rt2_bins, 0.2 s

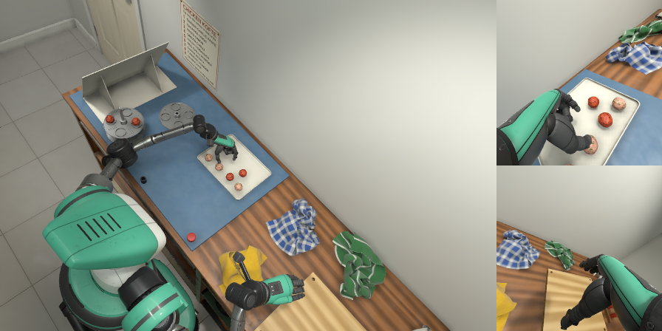R 378 -387 304, 21 -11 -97, 88 -41 24, 96, tips 15 -12 123, 21 106 124, 4 106 125, -13 107 122, -28 104 102. L 636 155 94, -14 -31 -94, -91 42 0, 33, tips 15 -13 124, 15 -80 126, 6 -43 74, -10 -40 66, -22 -39 59. Base. Camera 67 -382 1354, 42 31 -85, 74 -66 13

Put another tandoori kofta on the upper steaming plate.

0 128 128 128 128 128 128 0 128 128 128 128 128 128 128 128 128 128 128 128 128 128 128 144 98 122 118 132 116 166 128 128 128 128 128 128 128 128 128 128 128 128 128 128 128 128 128 128
